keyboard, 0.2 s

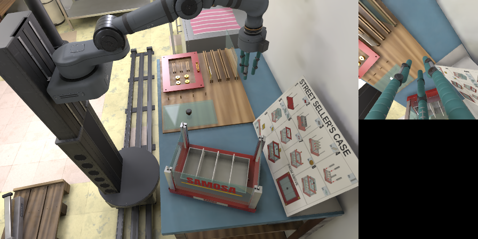R 227 682 792, 2 100 1, 100 -2 8, 38. Base. Camera 875, -8 77 63, 99 10 0

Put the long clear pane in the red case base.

B 0 23 0.0
